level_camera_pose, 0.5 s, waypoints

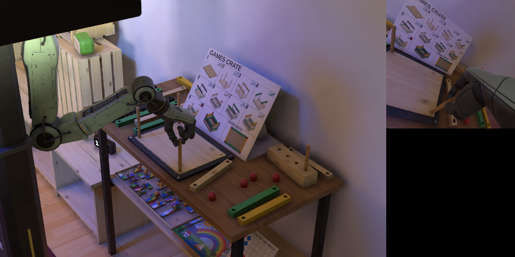R -42 1146 1799, 1 100 0, 93 -1 36, 0, tips 17 42 148, 23 68 150, 8 54 84, -13 50 74. Base. Camera 1289, 0 52 85, 100 0 0
R489787700501600500593499536000t500500500i500500500m500500500r500500500 B500500500

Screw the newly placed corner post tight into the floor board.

R489786700501600500593499536007t500495500i501505500m500500499r500499500
